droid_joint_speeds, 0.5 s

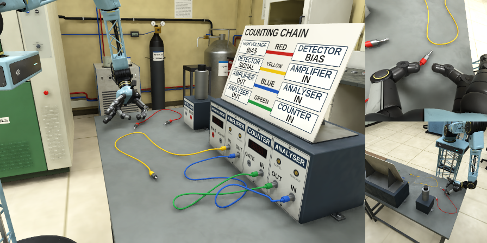R joints -41 62 7 103 130 -65 69, 519 233 33, 11 -78 -62, -95 -26 15, 25, tips 0 -26 158, 30 124 157, 0 23 160, -30 122 160. Torso joints 655. Camera 442 -917 418, 24 91 -33, 97 -26 0

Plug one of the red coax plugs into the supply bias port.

[0.02, 0.02, 0.01, -0.06, 0.07, -0.06, 0.00, 0.86, 0.000, 0.000, -0.001, 0.000, 0.000, 0.000, 0.000, -0.005, 0.000, 0.000, 0.001, 0.002, 0.000]
